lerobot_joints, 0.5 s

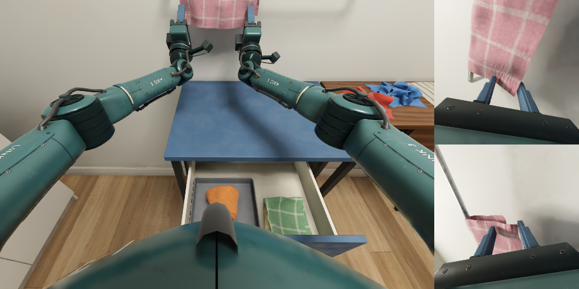R joints 78 4 -86 34 -61 -46 46, 805 -104 432, 89 -1 46, 46 0 -89, 46. L joints 78 6 -83 37 -62 -45 46, 805 107 436, 89 0 46, 46 -2 -89, 44. Torso joints 292. Base. Head 0 48. Camera 108 0 593, 67 0 -74, 0 -100 0
{"right_j1.pos": 78.2, "right_j2.pos": 4.5, "right_j3.pos": -85.6, "right_j4.pos": 34.4, "right_j5.pos": -60.6, "right_j6.pos": -46.2, "right_j7.pos": 46.0, "right_grip.pos": 42, "left_j1.pos": 77.8, "left_j2.pos": 6.2, "left_j3.pos": -83.4, "left_j4.pos": 36.7, "left_j5.pos": -62.1, "left_j6.pos": -44.8, "left_j7.pos": 46.0, "left_grip.pos": 40, "t1.pos": 292.1, "forward.pos": 0.0, "left.pos": 0.0, "turn_left.pos": 0.0, "pan.pos": -0.1, "tilt.pos": 48.0}

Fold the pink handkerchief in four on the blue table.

{"right_j1.pos": 78.1, "right_j2.pos": 3.8, "right_j3.pos": -86.2, "right_j4.pos": 32.6, "right_j5.pos": -61.8, "right_j6.pos": -45.8, "right_j7.pos": 48.1, "right_grip.pos": 24, "left_j1.pos": 77.7, "left_j2.pos": 5.8, "left_j3.pos": -83.6, "left_j4.pos": 35.9, "left_j5.pos": -62.4, "left_j6.pos": -44.6, "left_j7.pos": 46.4, "left_grip.pos": 23, "t1.pos": 292.2, "forward.pos": 0.0, "left.pos": -0.2, "turn_left.pos": 0.0, "pan.pos": -0.1, "tilt.pos": 48.0}
